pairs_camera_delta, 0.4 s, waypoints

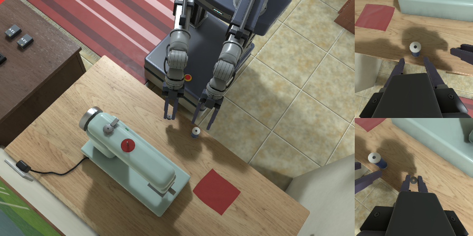R -31 -8 1235, -13 82 55, -99 -13 -4, 20. L 93 22 1235, -29 79 54, -92 -38 6, 52. Camera 1199, 8 -35 -93

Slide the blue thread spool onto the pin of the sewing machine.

R: position x=+0 y=+0 z=+0 rotation rx=+0.1 ry=+0.0 rz=+0.0 grip=-20 | L: position x=-24 y=+35 z=-13 rotation rx=+0.9 ry=+0.4 rz=+0.6
